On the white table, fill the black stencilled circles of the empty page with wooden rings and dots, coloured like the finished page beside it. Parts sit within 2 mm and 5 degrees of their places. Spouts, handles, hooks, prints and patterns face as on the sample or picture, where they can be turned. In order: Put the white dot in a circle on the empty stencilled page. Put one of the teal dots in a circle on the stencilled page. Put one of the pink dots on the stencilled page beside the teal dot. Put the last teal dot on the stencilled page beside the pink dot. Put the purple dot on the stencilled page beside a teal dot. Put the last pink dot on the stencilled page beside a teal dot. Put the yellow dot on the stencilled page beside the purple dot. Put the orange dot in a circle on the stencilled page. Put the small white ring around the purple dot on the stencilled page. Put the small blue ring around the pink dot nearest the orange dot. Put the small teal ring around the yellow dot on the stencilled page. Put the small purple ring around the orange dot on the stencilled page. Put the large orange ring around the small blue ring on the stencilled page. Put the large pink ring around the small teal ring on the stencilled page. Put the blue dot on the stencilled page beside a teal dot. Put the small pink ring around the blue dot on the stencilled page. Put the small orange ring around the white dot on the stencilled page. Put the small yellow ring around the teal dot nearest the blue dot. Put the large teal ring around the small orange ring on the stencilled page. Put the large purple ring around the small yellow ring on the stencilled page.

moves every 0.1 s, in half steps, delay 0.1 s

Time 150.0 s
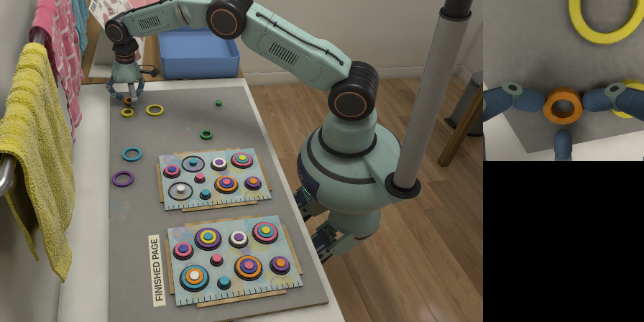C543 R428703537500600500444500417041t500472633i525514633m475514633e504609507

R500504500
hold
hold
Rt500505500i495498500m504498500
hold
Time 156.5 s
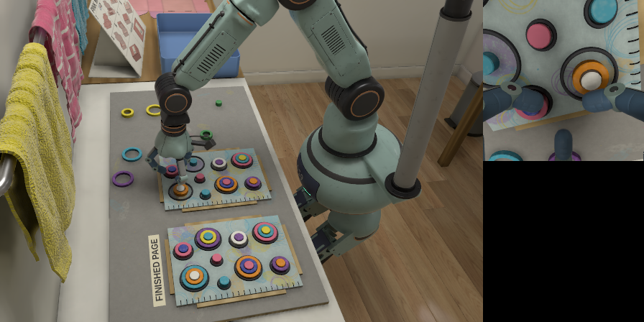C543 R470694452500600500444500417041t500471632i524514632m475514632e531570467

R446498589
R446500589
R446500589
R446500589
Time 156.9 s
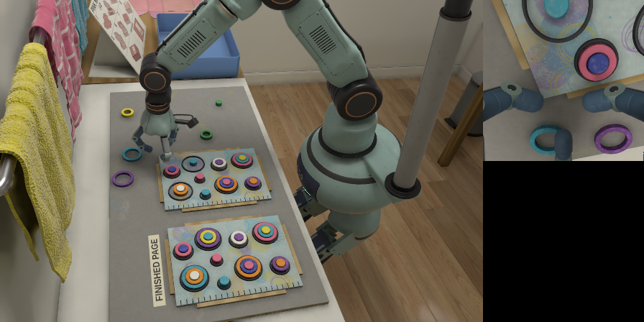C543 R458694471500600499444500417041t500471632i524514632m475514632e525574474

R446502589
R444500591
R444500589
R446500589
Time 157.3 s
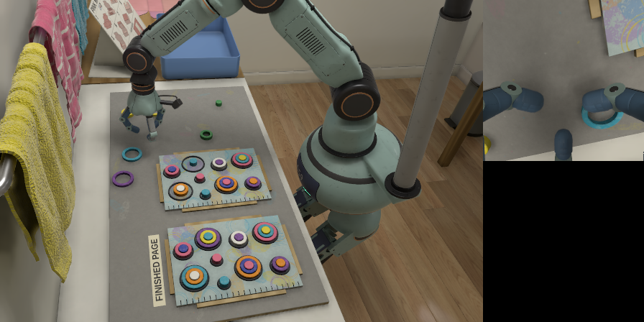C543 R446694491501600499444500417041t500471632i524514632m475514632e517581483

R448500589
R446502589
R445504587
R452508576
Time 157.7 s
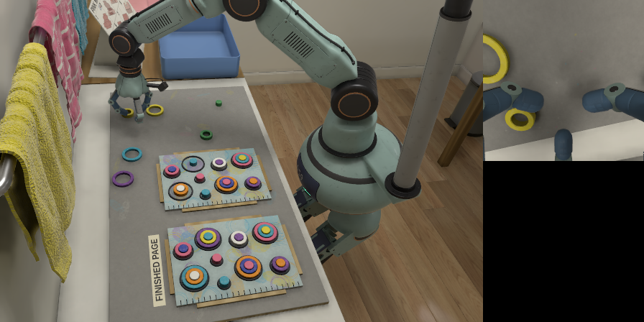C543 R435694510501600499444500417041t500471632i524514632m475514632e510591492

R461512564
R474518542
R484520523
R493512509
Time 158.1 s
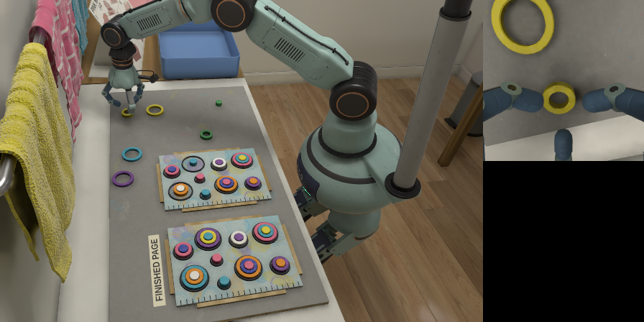C543 R429698520501600499444500417041t500471632i524514632m475514632e506600498

R498504502
hold
hold
R500508500
R500518500
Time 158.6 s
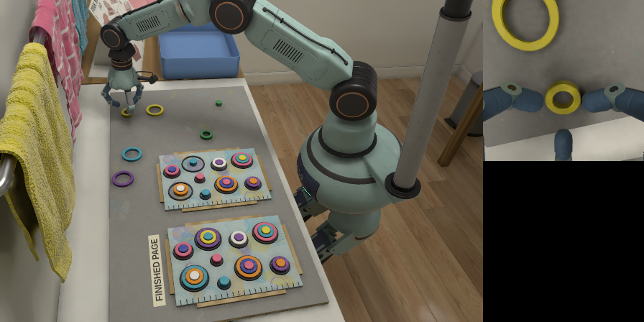C543 R429699521500600500444500417041t500471632i524514632m475514632e505601498

R500522500
R500518500
R500514500
R500510500
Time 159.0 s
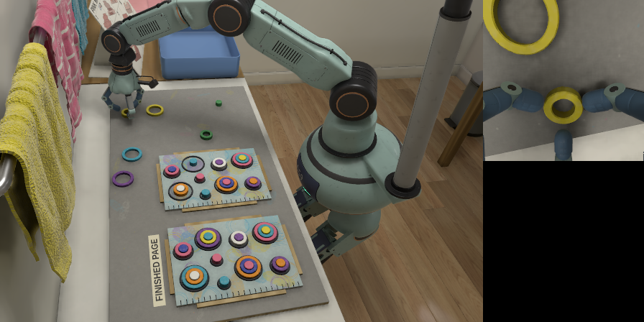C543 R429703521500600500444500417041t500471632i524514632m475514632e504603498

R500506500
hold
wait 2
Rt500505500i496498500m504498500
hold
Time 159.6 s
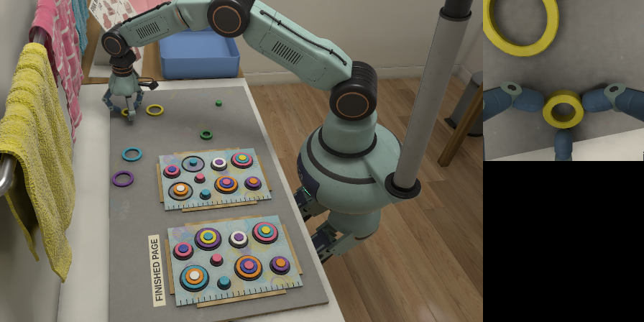C543 R429703521500600500444500417040t500472632i524513632m476514632e504603498

Rt500505500i496498500m504498500
Rt500503500i496498500m504498500
Rt500499500i499499499m501499499
Rt500501499i496498498m504497498
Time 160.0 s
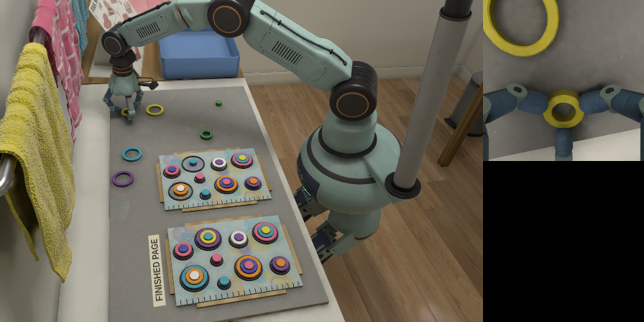C543 R429703521500600500444500417033t500476633i521512633m479513633e504603498

R500500500i496498497m504497497
R500494500t500503499i495498498m505497498
R502482498500498500500i495497498
R505466493t500504498
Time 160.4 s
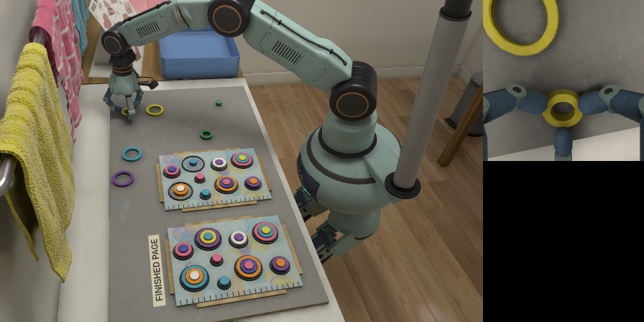C543 R429702521500600500445500417032t500475632i521511632m479512632e505602498

R520456480500496500500
R541454462500494500500
R557462445500494500500
R568480434500496500500i494497497
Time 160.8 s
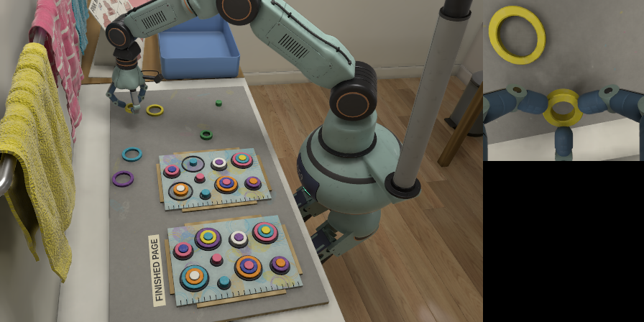C543 R436693513500600500448500415032t500475632i521511632m480512632e511589493

R576492427500494500500
R578498425500494498500
R578500425500494498500
R578500425500494498500
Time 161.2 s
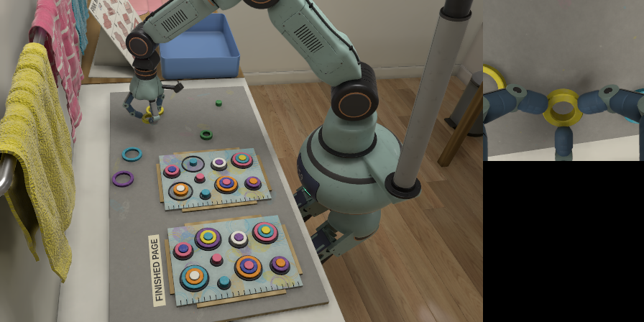C543 R453692497499600500451500413032t500475632i521511632m480512632e522576485

R576500425500494498500
R576500425500494498500
R574500427
R574500427498494500500
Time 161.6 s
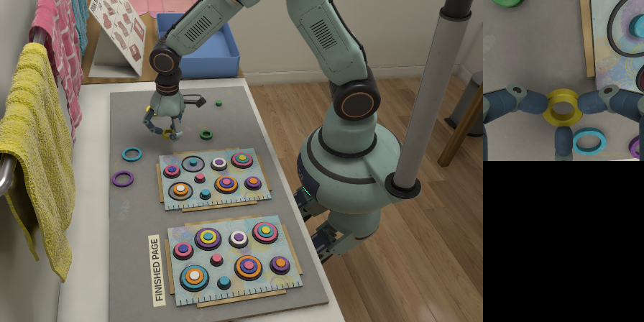C543 R469692481500600501455501411032t500475632i521511632m480512632e532568478

R570504432498494500500
R561508440500494498500
R546512454500494498500m504496497
R530516471
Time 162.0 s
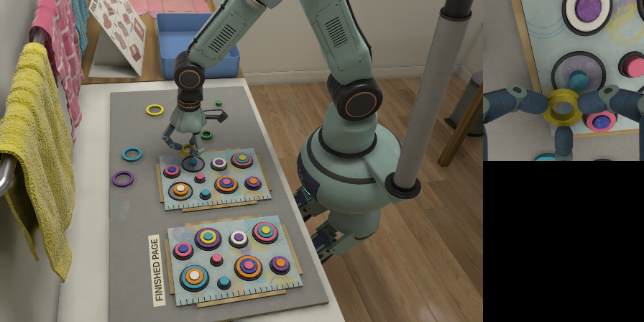C543 R482693468499600501459501409032t500475632i521511632m480512632e539564473

R515514485
R506506495498498498500
hold
hold
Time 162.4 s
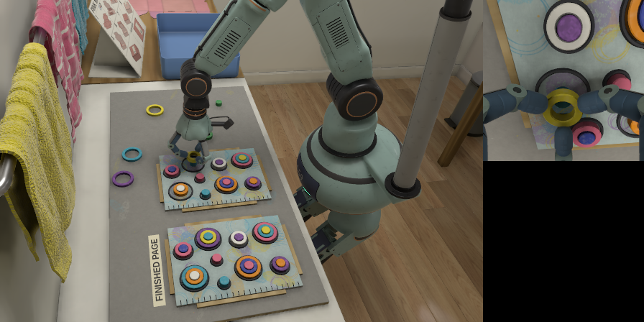C543 R484695466500600500460500408032t500475632i521511632m480512632e539564472

hold
R498508500
R498514500
R500518500
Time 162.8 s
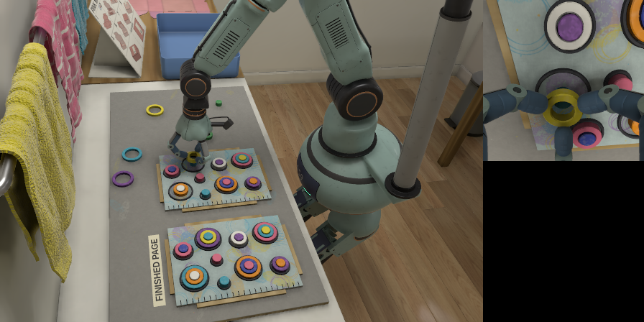C543 R484697466500600500460500408032t500475632i521511632m480512632e537565472

R500518500
R500516500
R500514498
R500512500
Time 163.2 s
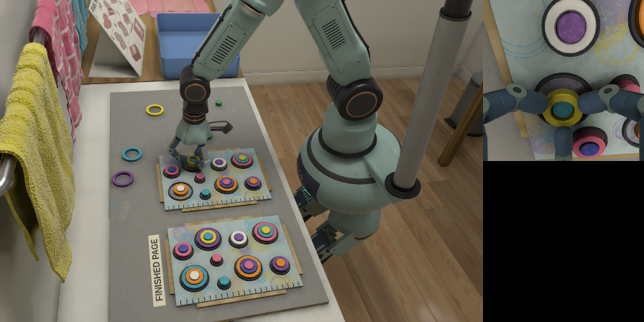C543 R484700466500600500460500408032t500475632i521511632m480512632e535566472

R500508500
hold
Rm504495498
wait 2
Rt500502499i497499499m502498499
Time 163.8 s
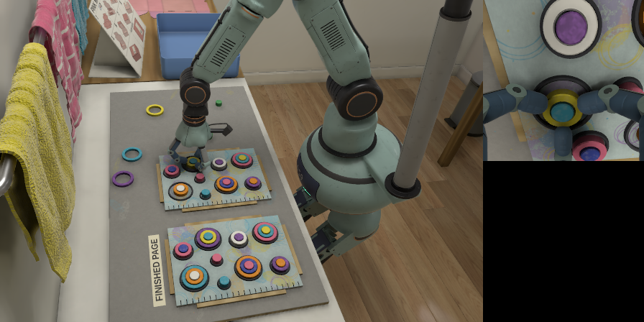C543 R484701466500600500460500408032t500475632i520511632m479511633e534567472

Rt500501500i500500501m500501500
Rt500498500i502501500m498501500
Rt500495500i504502500m496503500
R500500500t500491501i510506503m491505503
Rt500492503m492505503
Ri506504503
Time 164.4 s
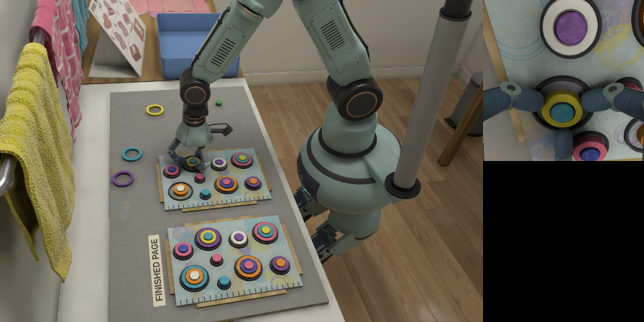C543 R484701466500600500460500408048t500468634i528515635m473516635e534567472

hold
R500494500
R500482500
R492472501500502500500
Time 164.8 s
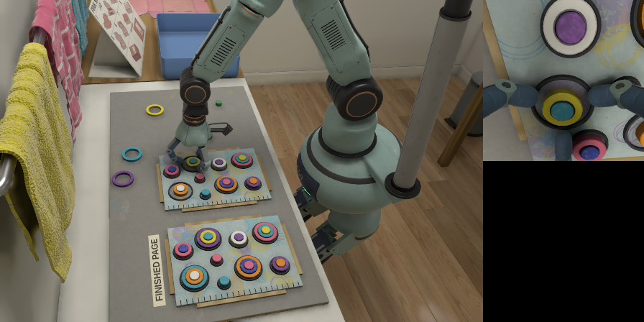C543 R484699466500600500460500408053t500466635i530517636m470517635e536566472

R474468504500504500500
R451472508500506500500
R427480512500508500500
R411490516500508500500
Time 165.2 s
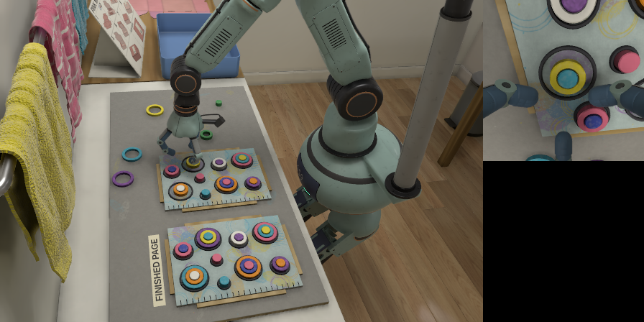C543 R474693467500600500456500410053t500466635i530517636m470517635e534567473

R405496516500508500500
R401500517500510502500
R403502515500510502500
R413506514500508500500
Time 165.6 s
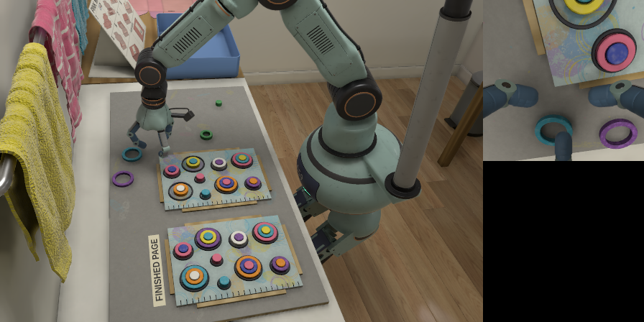C543 R453693471500600500450500413053t500466635i530517636m470517635e522577474

R425512513500508500500
R445516509500508502500
R466518505500506502500
R484516503500504502500
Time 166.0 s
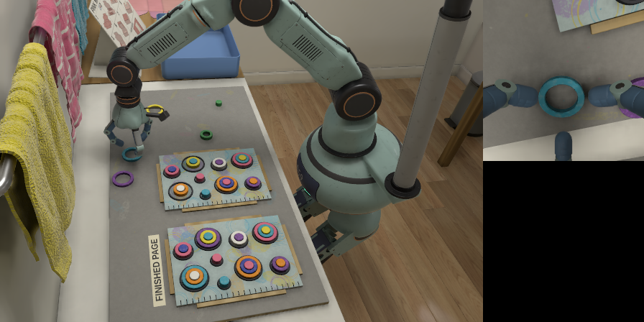C543 R441696473501600500446500416053t500466635i530517636m470517635e514586475

hold
hold
hold
R500510500
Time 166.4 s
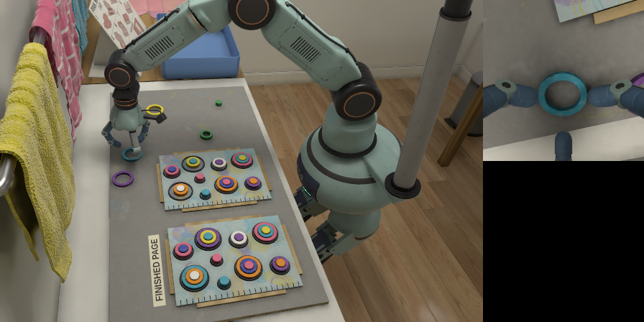C543 R440697473500600500445500417053t500466635i530517636m470517635e513586475

R500522500
R500526500
R500524500
R502518500
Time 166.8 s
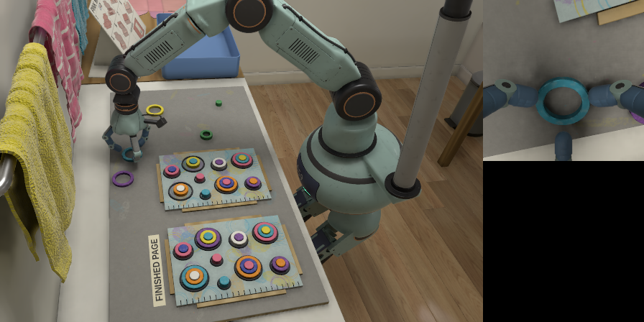C543 R440702473500600500445500417053t500466635i530517636m470517635e512589475

R500512500
hold
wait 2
Rt500507497i496498497m504497497
R500502500
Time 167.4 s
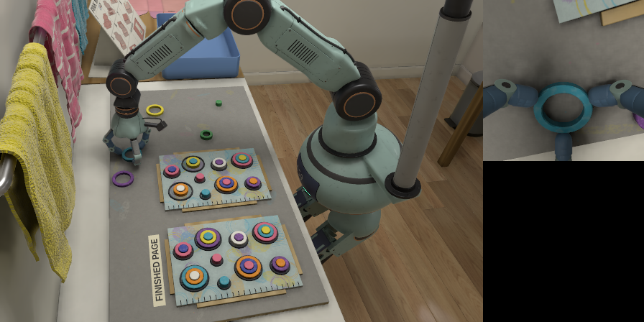C543 R440704473500600500445500416053t500466635i530517636m470517635e511589475

Rt500501499i500500499m500500499
Rt500500499i498499500m502499500
Rt500501500i495498500m505498500
Rt500502499i496498499m505498499
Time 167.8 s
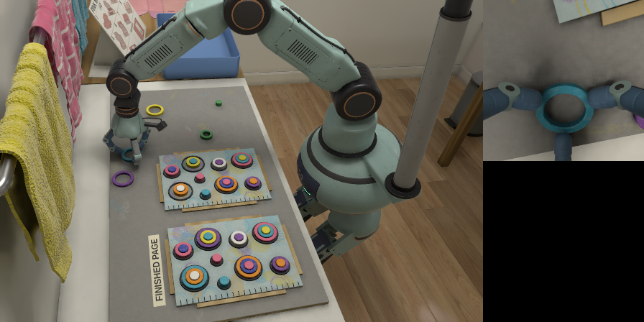C543 R440704473500600500445500417049t500469633i529516634m471516634e511589475

Ri496498499
R500502502m505498498
R500498500i496498499
R502492500t500503499
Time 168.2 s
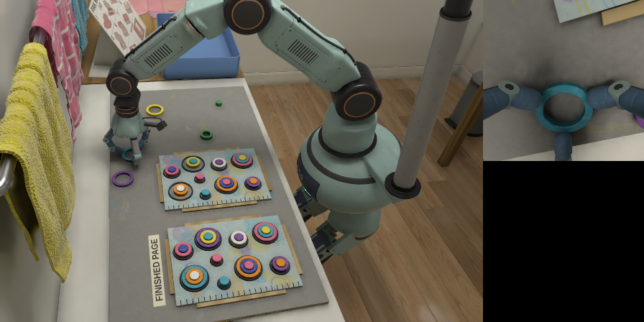C543 R440703474500600500445500417048t500469633i528516634m472516634e511589475

R504482498i495497498m505497498
R506468495
R517458484500498500500
R537458467
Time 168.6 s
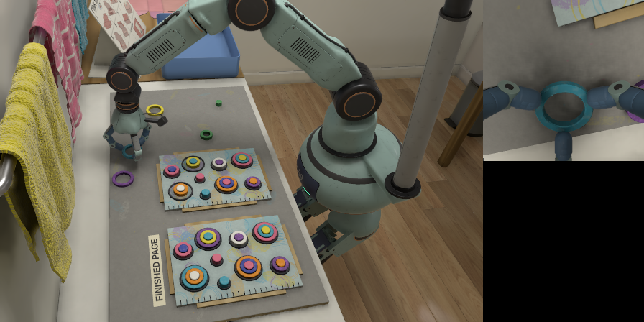C543 R442697472500600500445500416048t500469634i528516634m472516634e514585474

R556466449500496500500
R567480440t500504498
R573492435500496498500
R574498433500496498500
